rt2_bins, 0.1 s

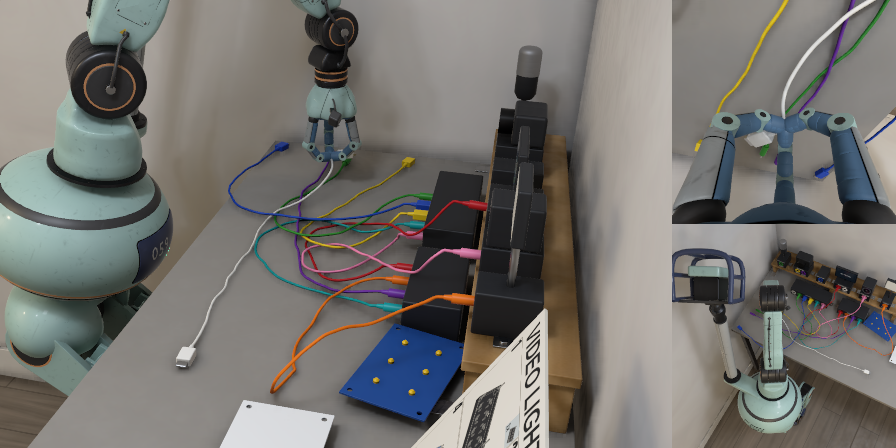R 298 206 52, 2 2 -100, -97 23 -2, 0, tips 0 -6 132, 6 4 132, -3 4 131. Base. Camera 602 -1222 652, -18 88 -45, 98 22 3

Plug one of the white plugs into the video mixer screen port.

0 143 122 128 128 127 103 192 128 128 128 128 128 128 128 128 128 128 128 128
